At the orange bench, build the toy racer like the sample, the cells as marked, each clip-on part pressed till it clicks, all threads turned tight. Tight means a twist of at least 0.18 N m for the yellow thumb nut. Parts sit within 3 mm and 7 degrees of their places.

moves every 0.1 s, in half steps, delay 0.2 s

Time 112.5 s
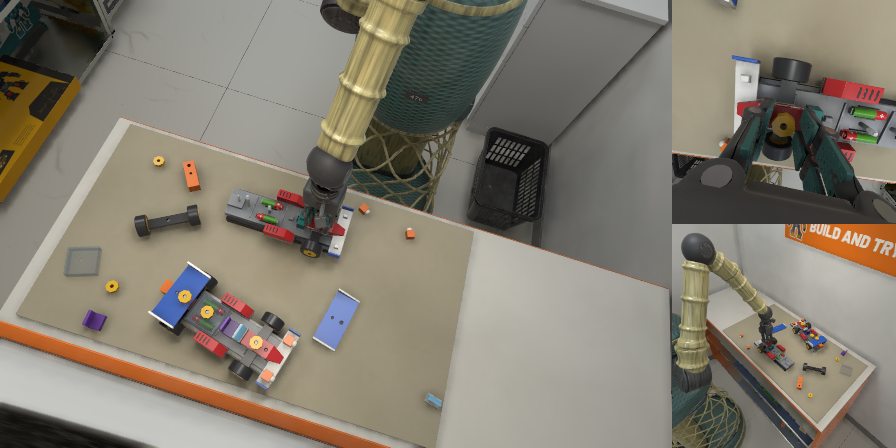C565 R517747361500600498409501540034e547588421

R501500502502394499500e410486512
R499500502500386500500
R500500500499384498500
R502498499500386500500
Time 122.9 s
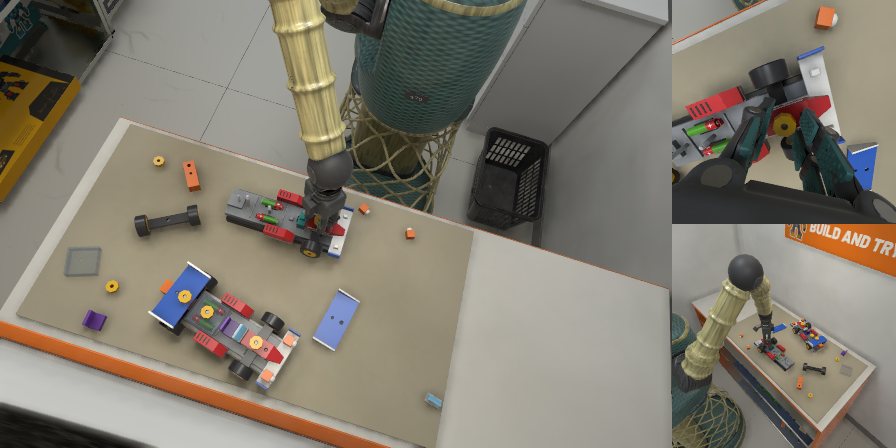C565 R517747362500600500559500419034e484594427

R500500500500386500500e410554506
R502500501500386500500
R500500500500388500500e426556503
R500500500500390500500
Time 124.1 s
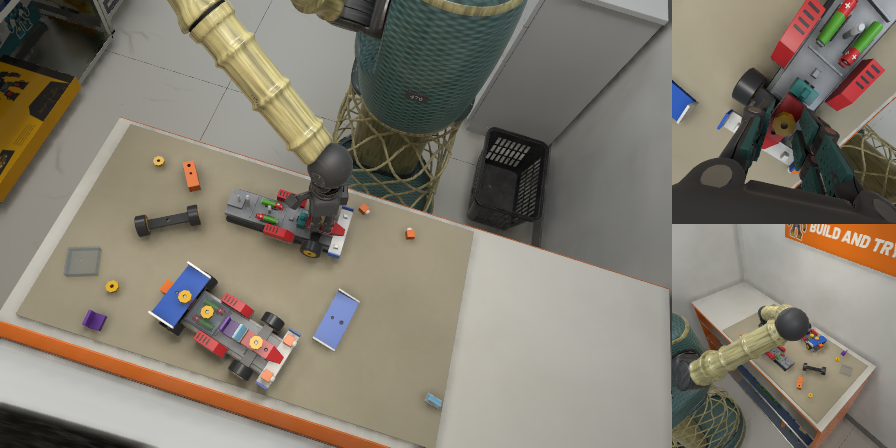C565 R517747362500600499484501599034e439627429

R500500500500396500500e473538501
R500500500500398500500
R502500499500398500500e479534499
R502500501501400502500
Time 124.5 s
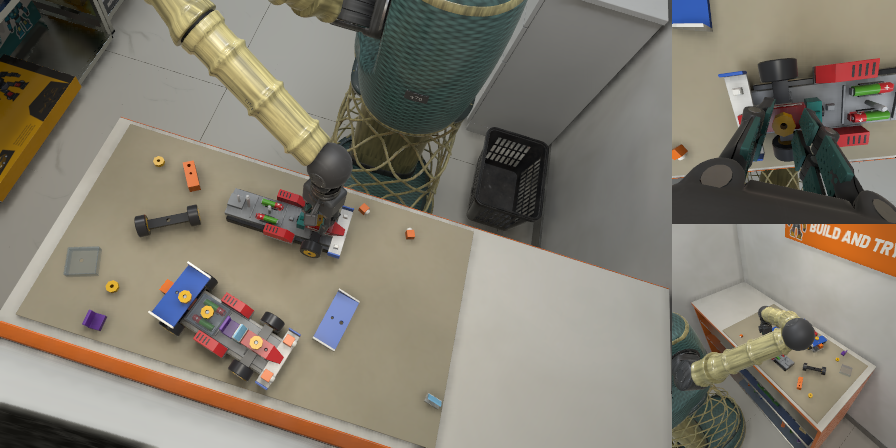C565 R517747362500600499418501557034e433635429

R500500500500400500500e484530500
R500500500500412500500
R500500500500452500500
R502500501500486500500
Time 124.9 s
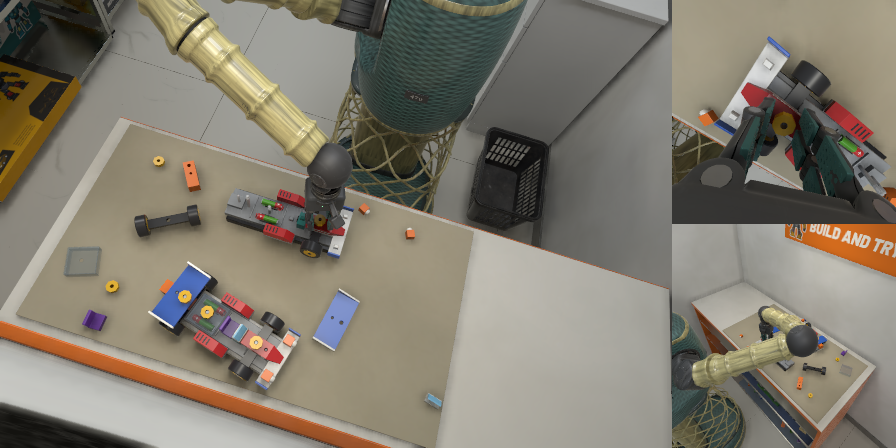C565 R517747362501600499401501483034e429642429

hold
hold
R500500500500500500466
hold
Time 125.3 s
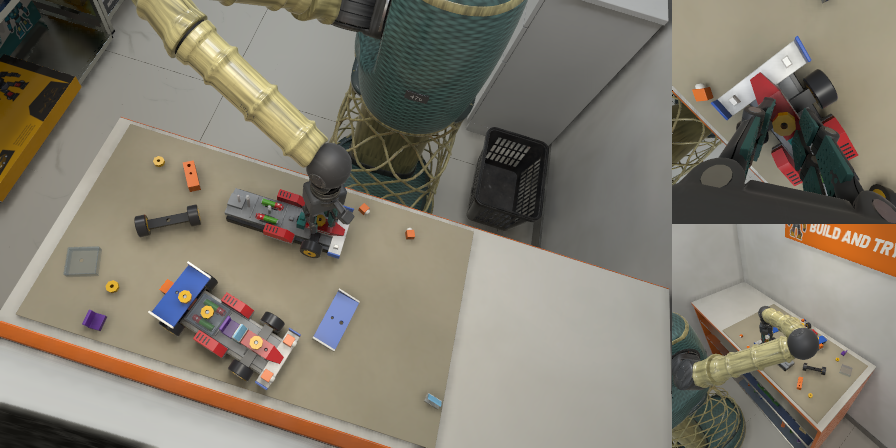C565 R517747362501600499408501462034e428643429

hold
hold
R500500500500514500500
R500500500500552500500e506490500
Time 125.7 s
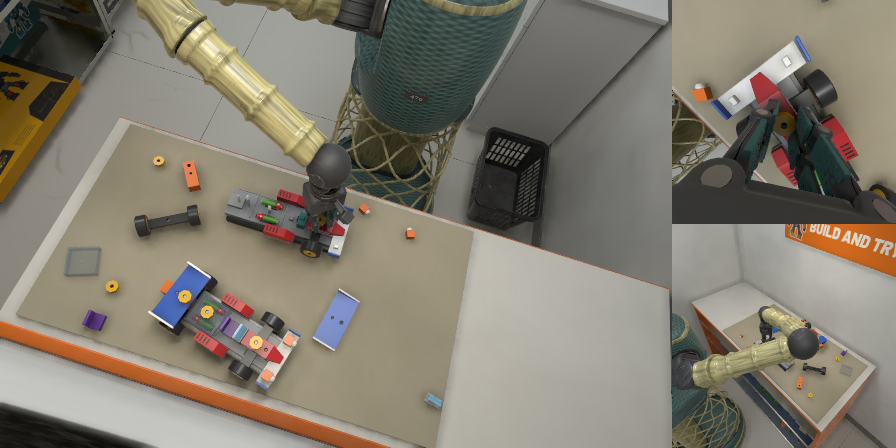C565 R517747362501600499408501462023e428643429

R502500499500586500500
R502500499500598500500e515472500
R502500499500598500500
R500500500500602500500e515470502
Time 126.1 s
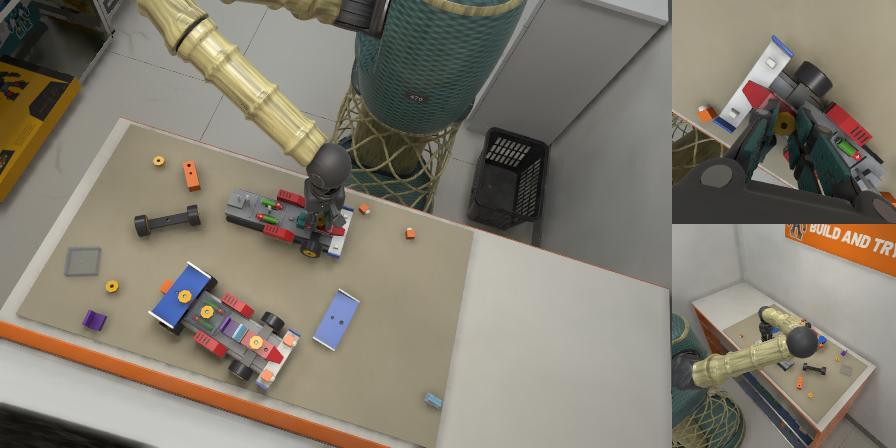C565 R517747362501600499400501497023e430641429

R500500500499604498500
R500500500499606498500e521468501
R500498500499604498500
R500498500499604498500e529466500
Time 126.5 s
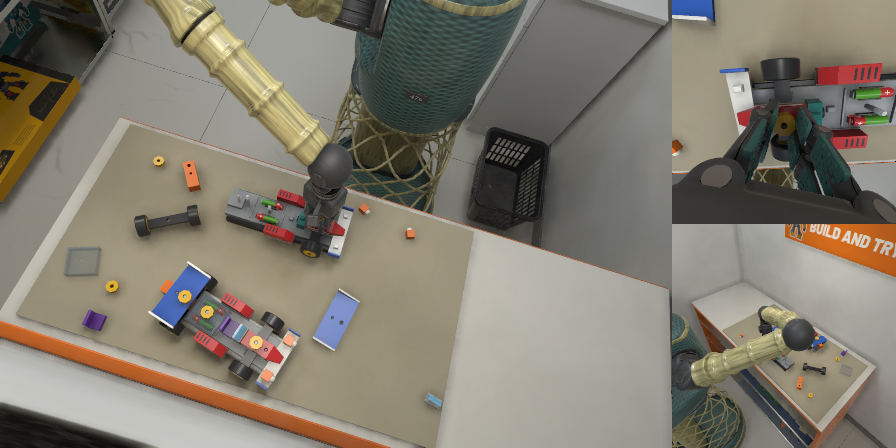C565 R517747362500600499427501568023e434634429

R500498500500604500500
R500498500500606500500e533460499
R500498500500608500500
R500498500500608500500e544454501
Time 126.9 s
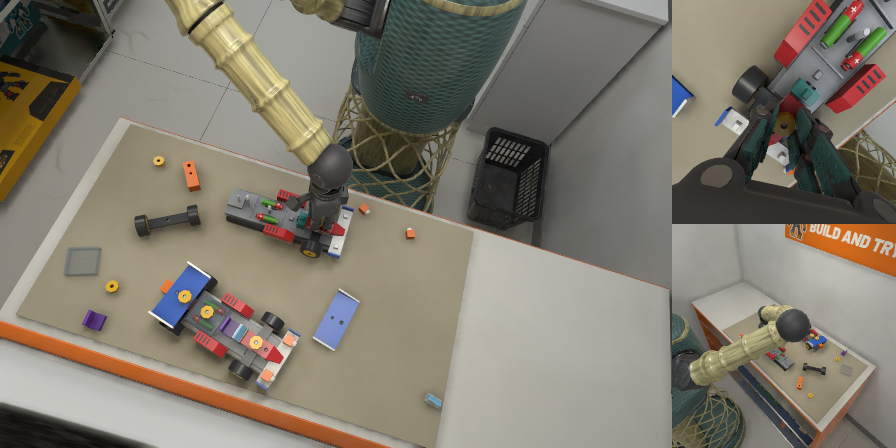C565 R517747362500600500488500599023e441626429

R500498500500610500500
R500498500500610500500e554448500
R501498502500612500500
R501498502500614500500e568444498
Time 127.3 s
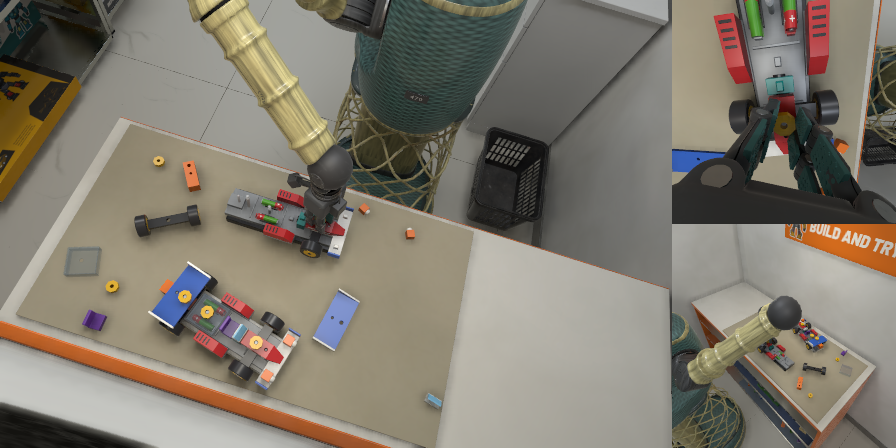C565 R517747361500600500572500569023e450616429

R502498501500616500500
R502498501500614500500e582448496
R502498501500616500500
R502498501500616500500
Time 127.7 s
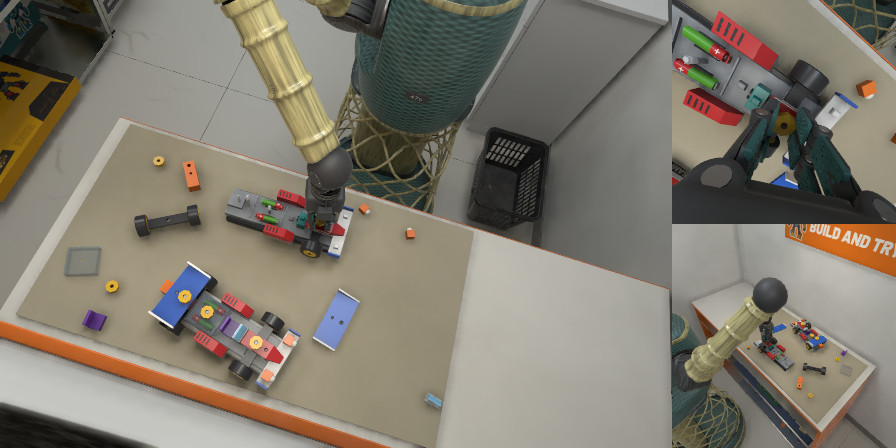C565 R517747361500600500600500501023e465604428

R502498501500614500500e592458494
R503498503500614500500
R503498503502614499500
R503498503502614499500e593476491
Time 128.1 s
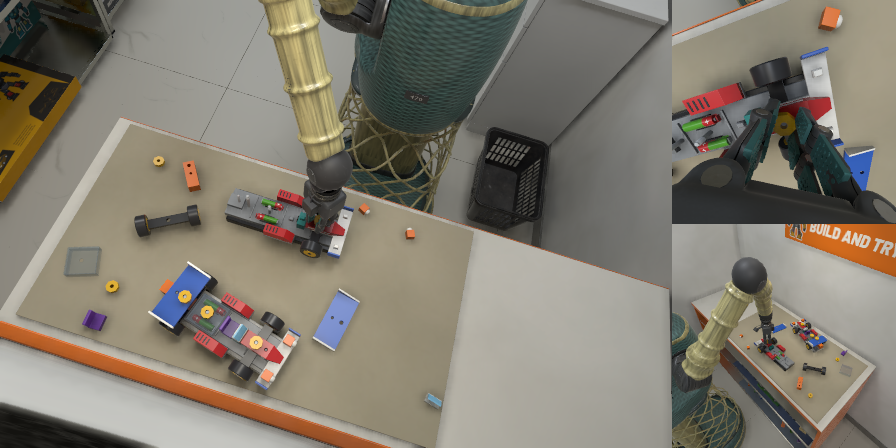C565 R517747361500600500554500416023e486594426

R503498503500614500500
R503498503500614500500e589484492
R503498503502616499500
R503498503502614499500
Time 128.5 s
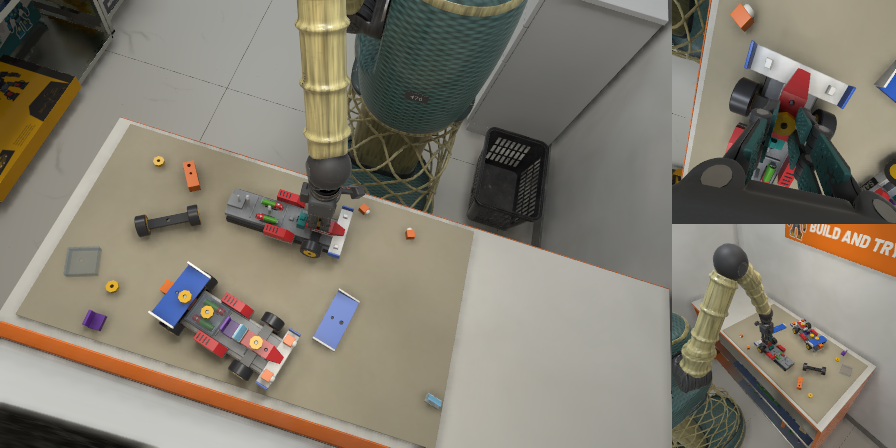C565 R517747361501600499470500405023e506588425

R503498503502614499500e589498492
R503498503502612501500
R503498503502604499500e582504490
R503498503502590499500
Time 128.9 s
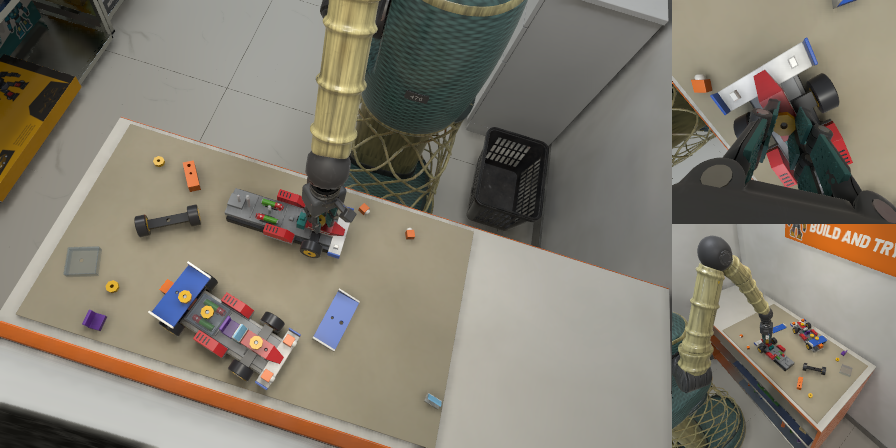C565 R517747361501600498407501463023e525586423

R503498503502576499500
R505498503502548499500
hold
hold
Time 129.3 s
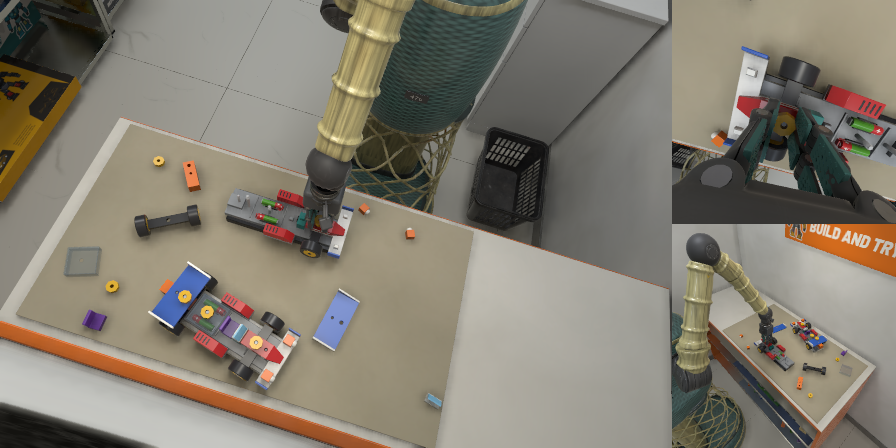C565 R517747361500600498405501532023e542588421

R501500502500500500500
hold
hold
hold
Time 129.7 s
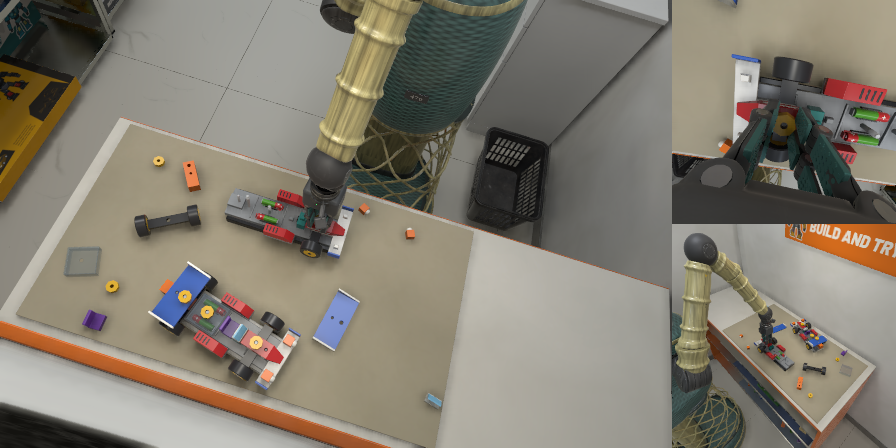C565 R517747361500600498408501540023e544588420

R500500500500500500500
hold
hold
hold
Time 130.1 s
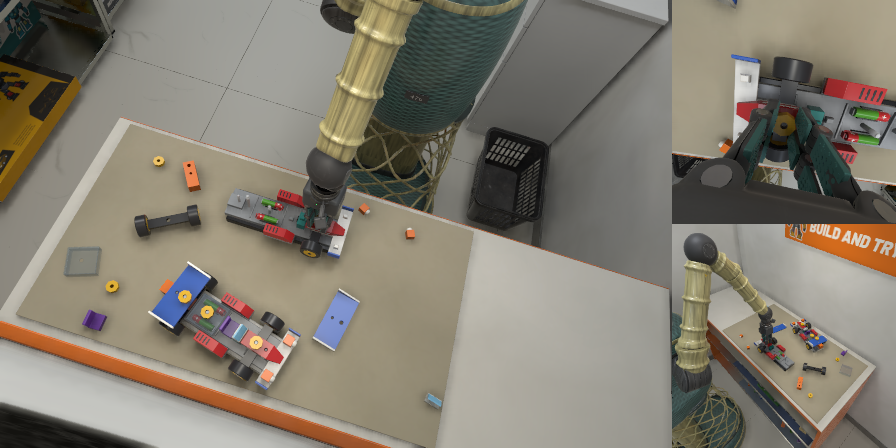C565 R517747361500600498408501540023e544588420

R500500500500500500511
hold
hold
hold
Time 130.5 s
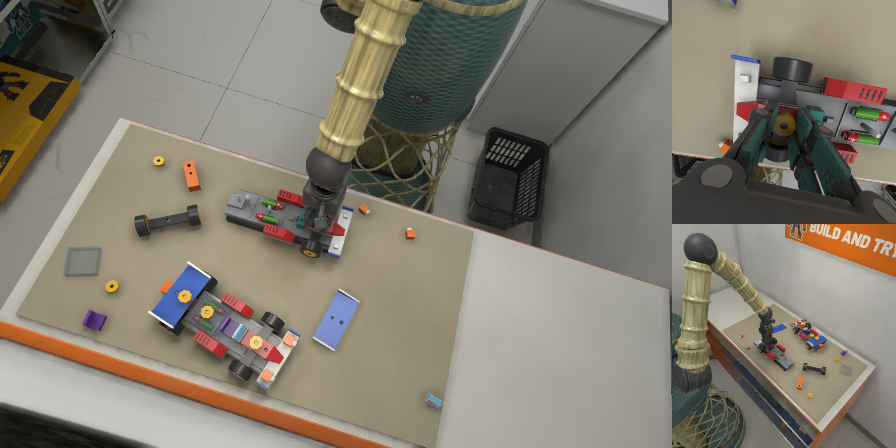C565 R517747361501600498409501540023e544588420

R501500502500498500500
R502498501502464499500
R504498501502418499500
R501498502500390500500e418490510
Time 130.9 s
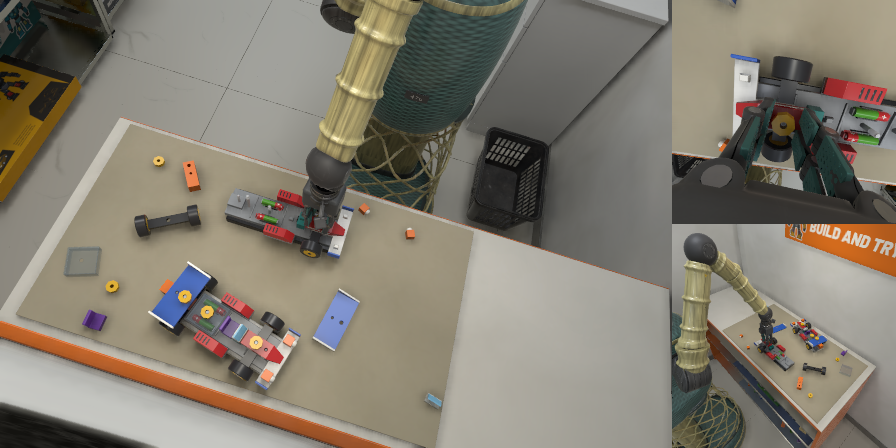C565 R517748361500600498407501537034e544588420

R499500502500384500500e410492512
R500500500500384500500
R502500499500384500500e411502509
R502500499500384500500
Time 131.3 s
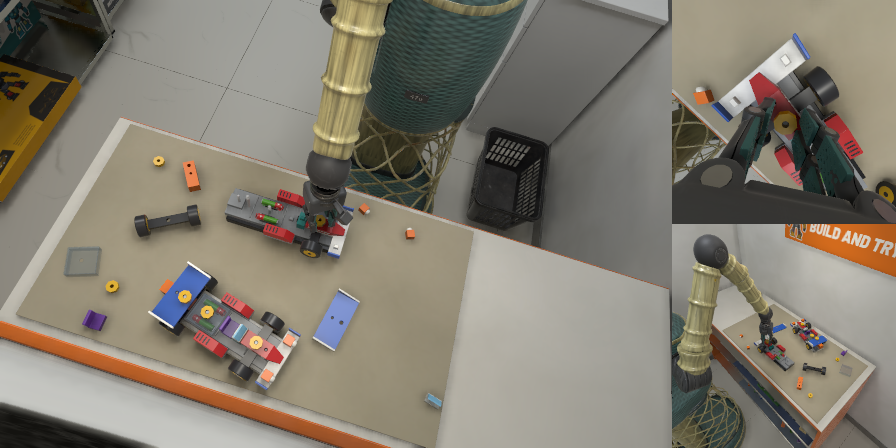C565 R517747362501600499410501456034e528586422

R498500501500384500500e409508510
R500500500498384501500
R500500500498384501500e403518510
R500500500500384500500
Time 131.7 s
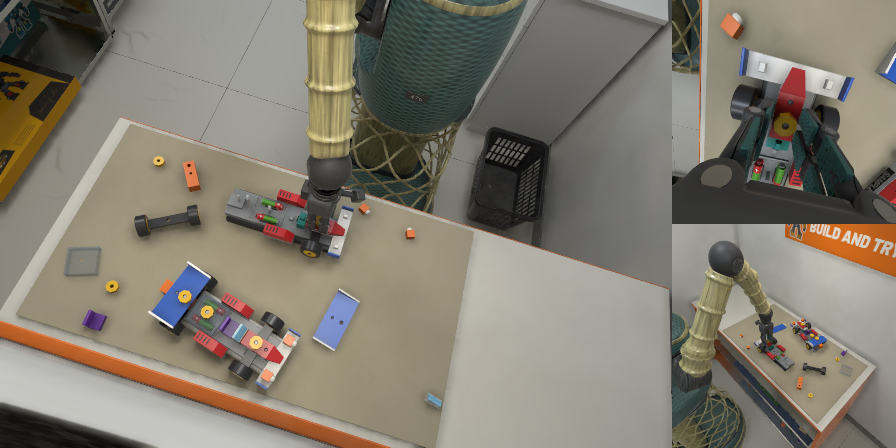C565 R517747361501600500478500402034e509587424

R499500498500384500500
R500500500500384500500e401536508
R501500502500384500500e396544507
R500500500500386500500e403550508
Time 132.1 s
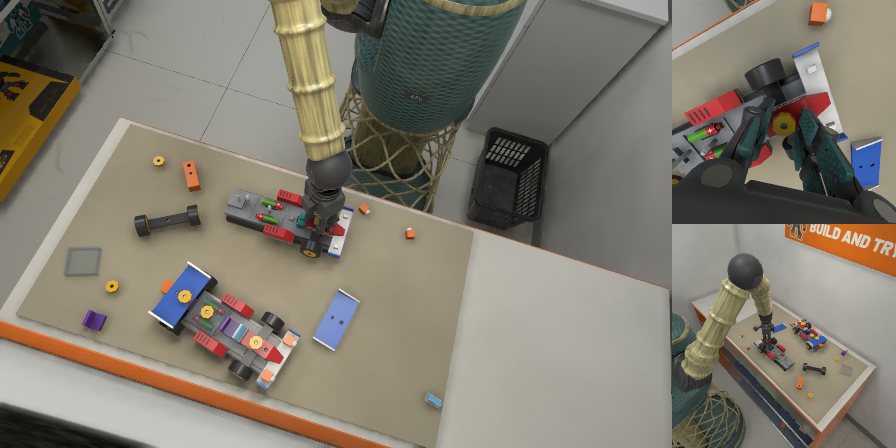C565 R517747361501600500553499416034e488592426

R499500498500386500500e408554506
R499500498498384501500e412556505
R500500500498382501500e419556505
R502500501501386502500e430556502
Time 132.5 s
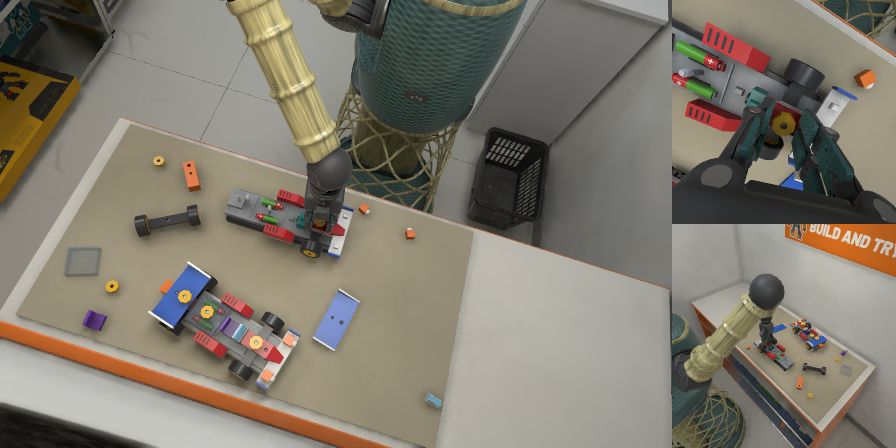C565 R517747361501600500600499500034e466603428

R502500499501388502500
R502500499500392500500e445552503
R502500499500392500500
R500500500500392500500e455548502
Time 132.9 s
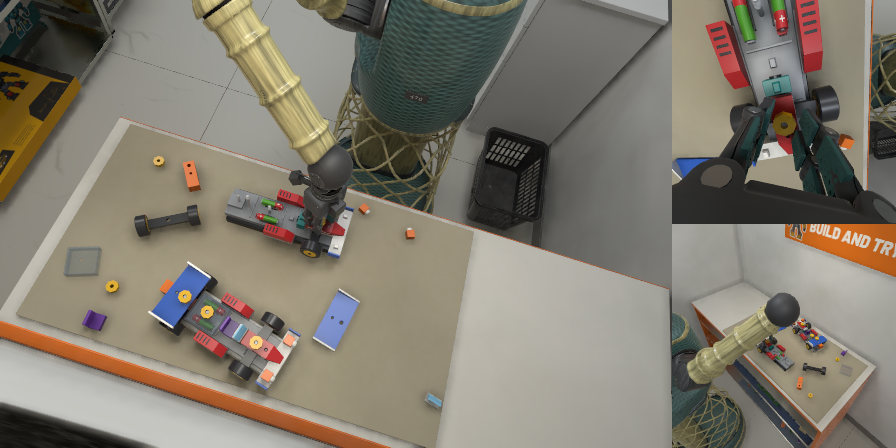C565 R517747361500600500564500577034e451615428

R500500500500394500500
R500500500500394500500e463544502
R502500501498396501500
R500500500498396501500e471538502
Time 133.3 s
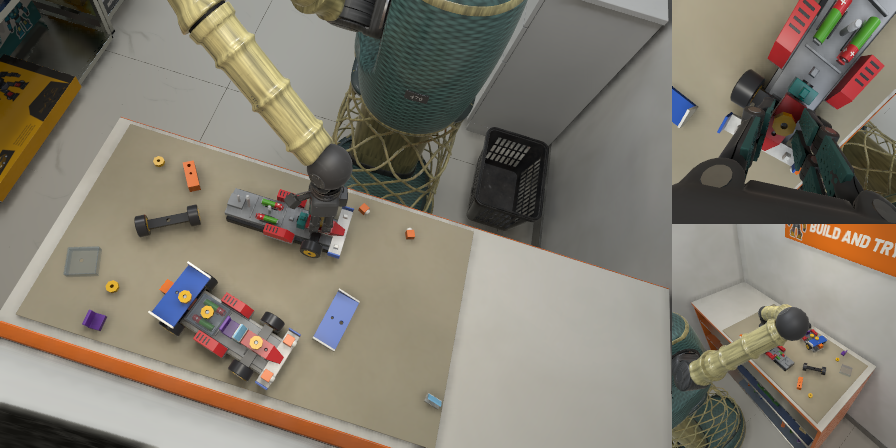C565 R517747361500600500488500599034e441626429

R502500499501398502500e474540497
R500500500501398502500
R500502500500422500500
R502500499500464500500
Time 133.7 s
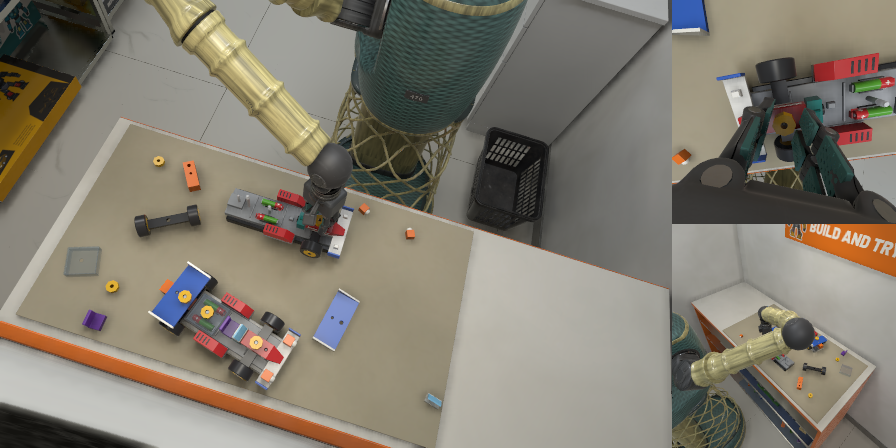C565 R517747362500600499421501561034e434634429

hold
R502500499500500500500
hold
R501498502500500500466
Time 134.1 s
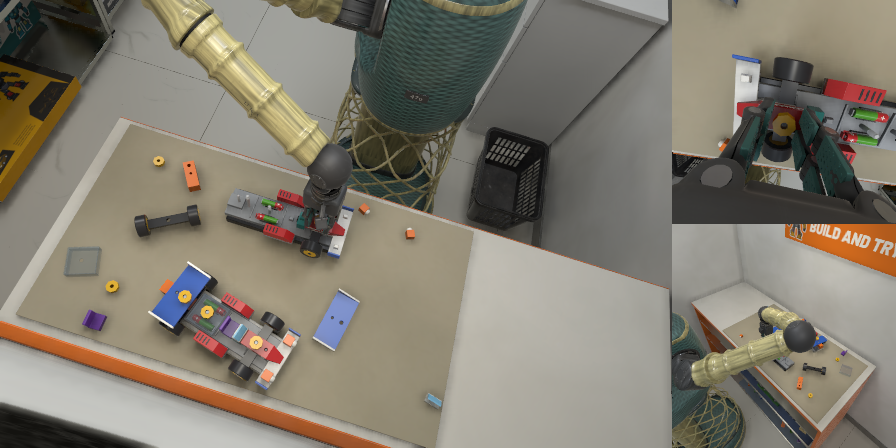C565 R517747361500600499408501539034e432637429

hold
hold
R500500500
R500500500500524500500e500500500
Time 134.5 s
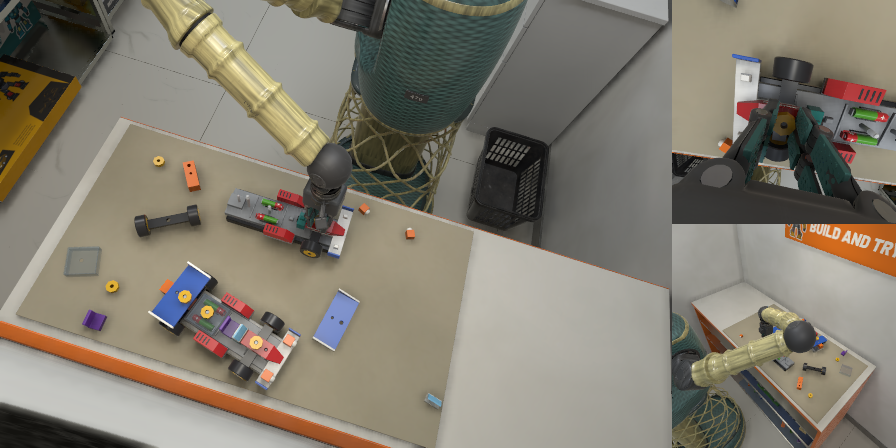C565 R517747362501600499408501539023e432637429

R500500500500566500500
R500500500500596500500e520470499
R500500500499606498500
R500500500499604498500e527464501
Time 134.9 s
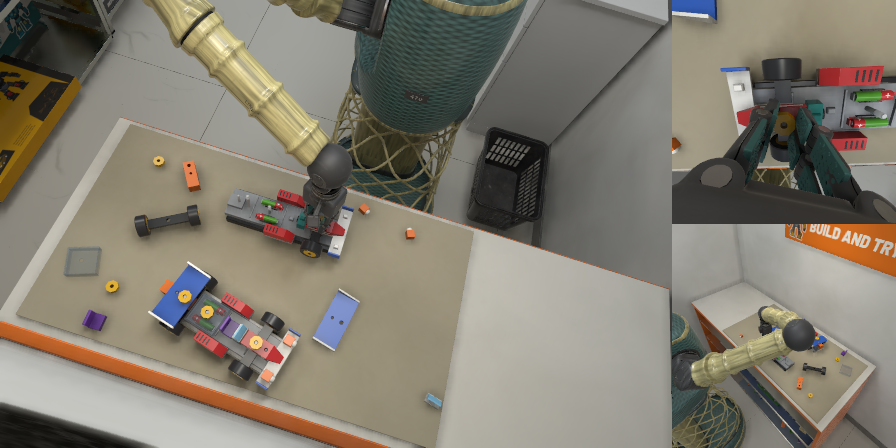C565 R517747362500600499419501559023e433635429

R500500500500604500500
R500500500500606500500e531462500
R500500500500604500500
R500500500499606498500e539456500
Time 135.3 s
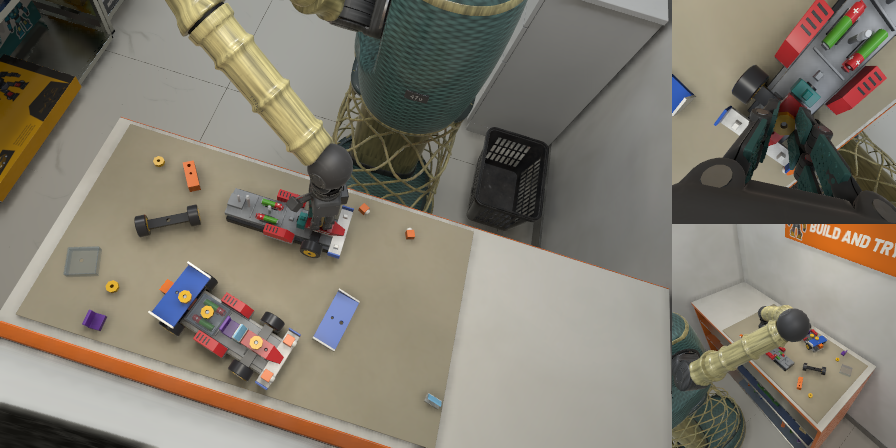C565 R517747362500600499496501600023e440627429

R500500500500608500500e543454499
R500500500500608500500
R500500500500610500500e555450497
R502500501500610500500
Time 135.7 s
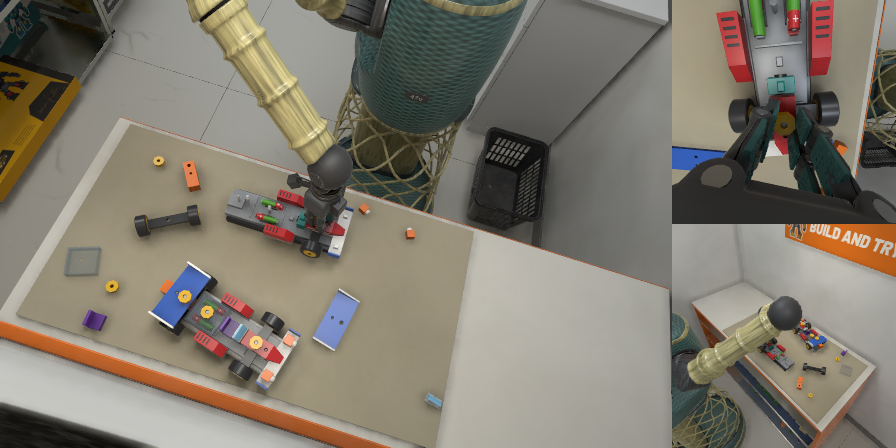C565 R517747362500600500570500571023e448618429

R502500501502610499500
R502500501502610499500e573450495
R502500501500608500500
R502500501500608500500e583452494
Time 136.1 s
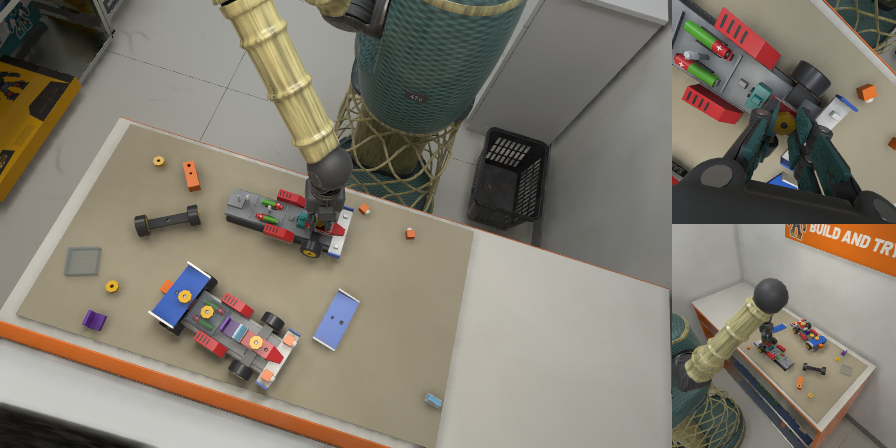C565 R517747361500600500600500494023e462606428

R502500501502610499500
R502500501502608499500
R502500501500608500500e594464493
R503500503500610500500
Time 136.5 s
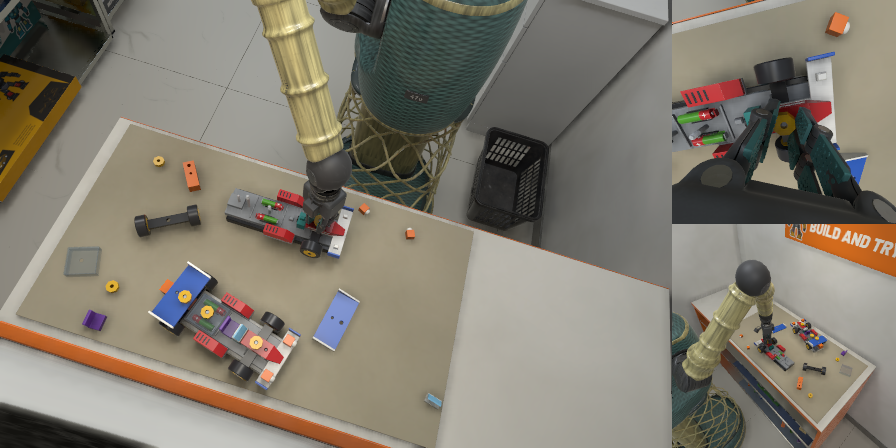C565 R517748361501600500563499422023e480596426

R503500503502610499500
R503500503502610499500e591480490
R503500503502610501500
R503500503502602501500e580490491
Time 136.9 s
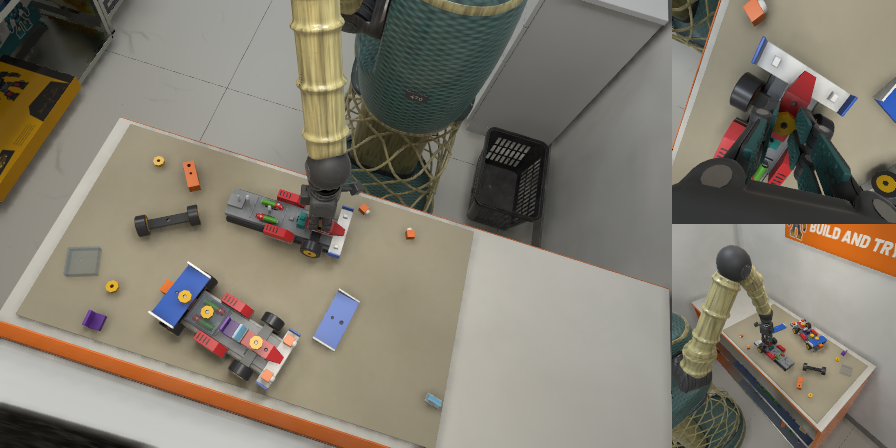C565 R517748361501600499483499401023e501589425

R503500503502574501500
R503500503502548499500
R503500503502536499500
R503500503502536499500
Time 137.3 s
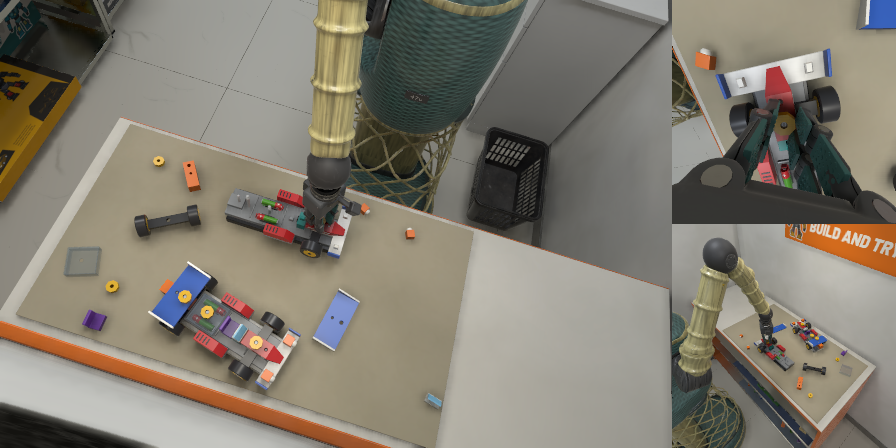C565 R517748361501600499426500433023e516587423

R503498503502536499500
R503498503502536499500
R503498503502536499500
R503498503502536499500e522500496
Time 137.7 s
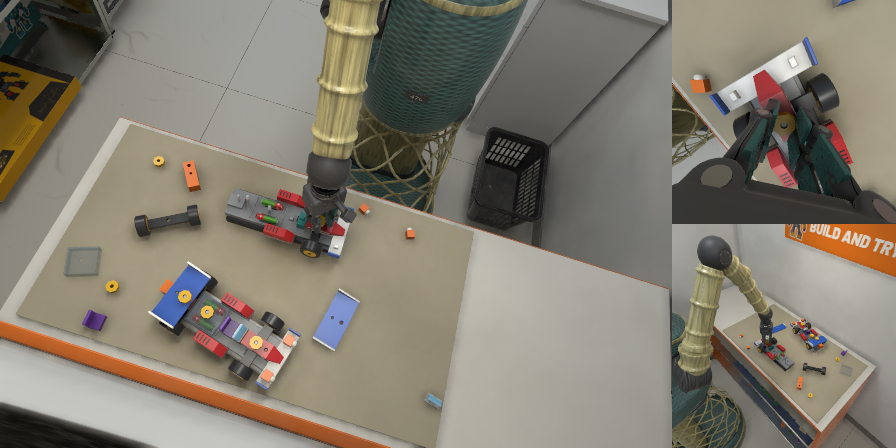C565 R517748361501600498410500456023e524586423

R503498503502536499500
R503498503502534499500e534502495
R503498503502520499500
hold
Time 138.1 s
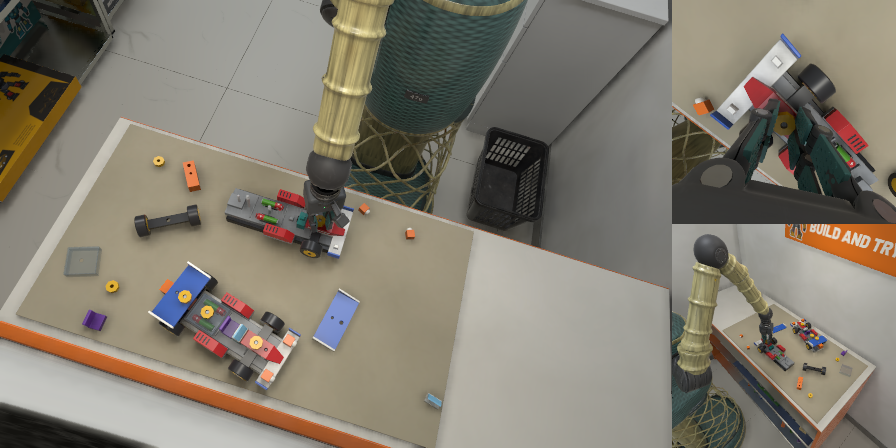C565 R517748361501600499402500481023e529586422

hold
R503500503502502499510
hold
hold
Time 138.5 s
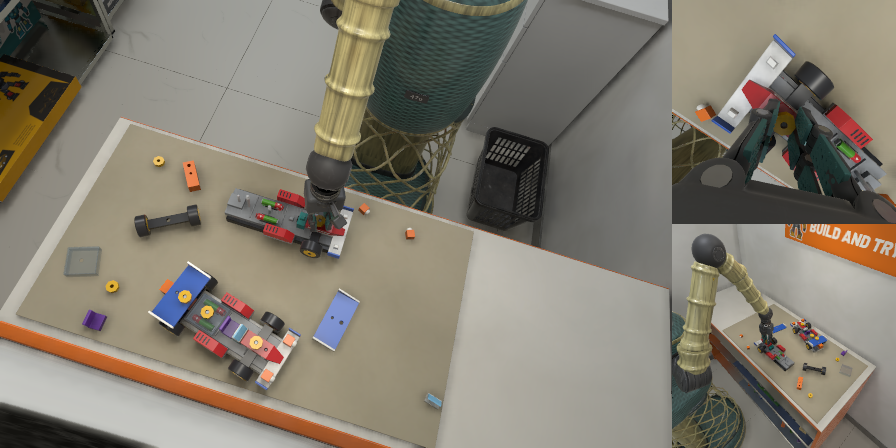C565 R517748361500600499401500486023e532587421

hold
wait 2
R502482499
R502466501500498500500
R505458505498490501500
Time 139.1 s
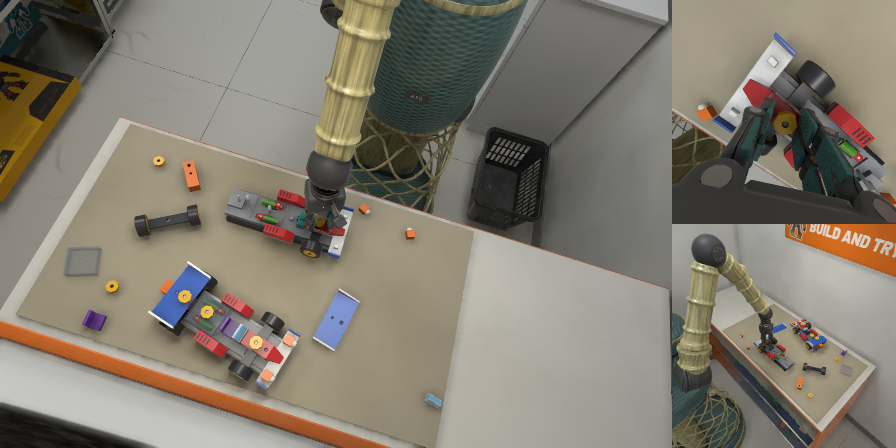C565 R517748362501600500401501487033e532587421

R510458508500482500500
R520468511500480500500
R531482516500480500522
R546492525500476500500
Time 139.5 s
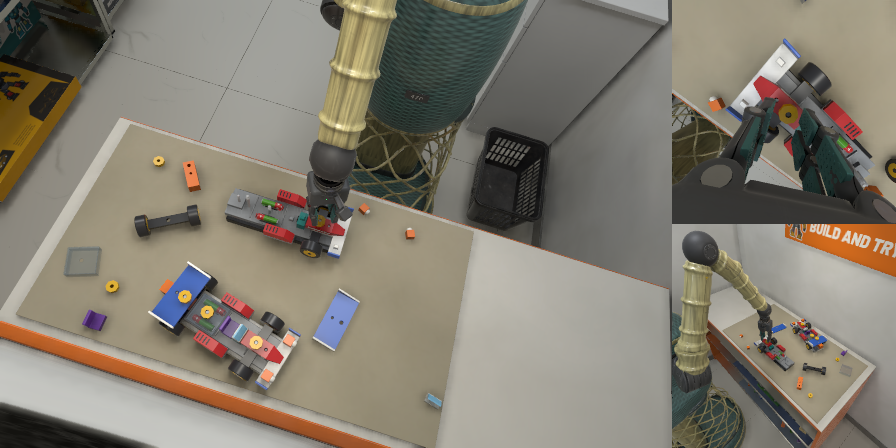C565 R519739362501600499402500480033e534583429

R556500530502472499500
R558506532502472499500
R556510530500472500500
R553514529500472500500
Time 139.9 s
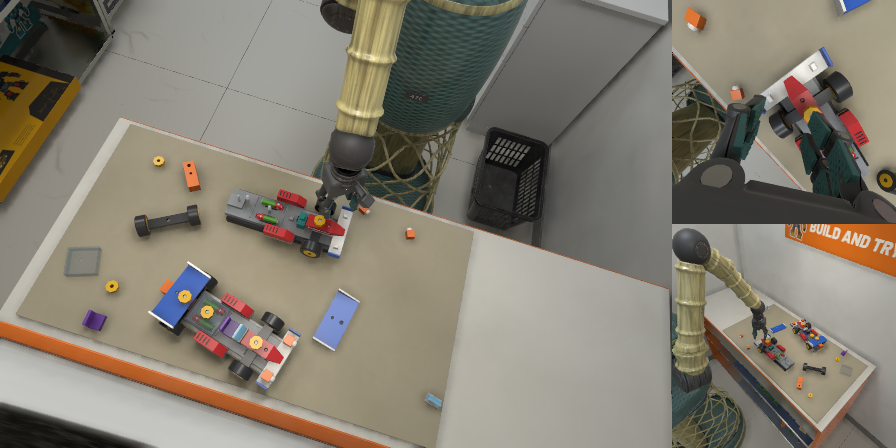C565 R526737367500600499406500465055e536580435

R552518530499472498500e498502501
R544524525499474498500e494504491
R539528523502476499500e500508484
R531526516502480499500e501508481
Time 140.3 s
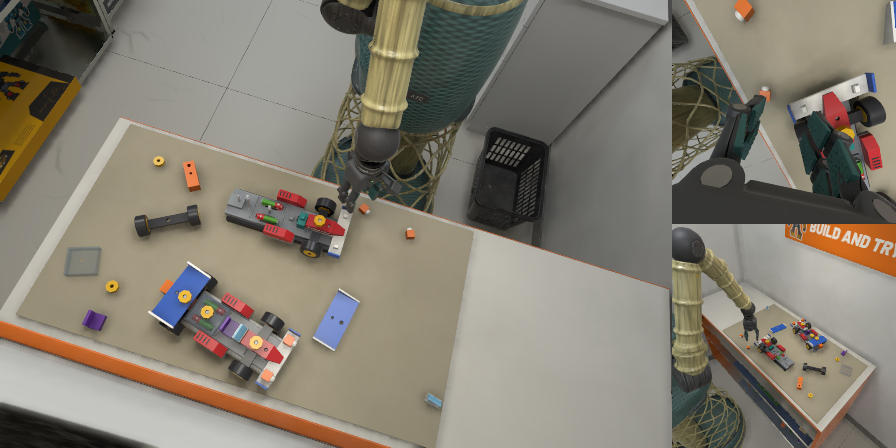C565 R540740374500600499418500443055e540580436

R522522511499486498500
R510512506
R503504503
hold
